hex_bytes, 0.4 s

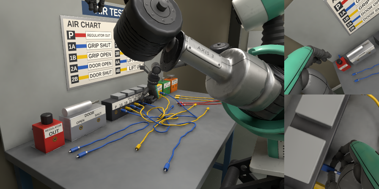R -2 365 1121, -59 76 -28, 47 60 64, 1, tips 16 35 106, 18 57 110, 7 45 63, -10 44 56, -22 42 51. L -84 -85 643, 0 100 0, 83 0 -56, 96, tips 15 12 123, 21 -106 124, 4 -106 125, -13 -107 122, -28 -104 102. Base. Camera 404, 0 27 96, 100 0 0

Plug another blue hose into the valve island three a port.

77C80C7DA7FA7F5806FFF800800800800800800800800800800800800800800800800800800800800800000800800800800800800800800800800800800800800800805800802
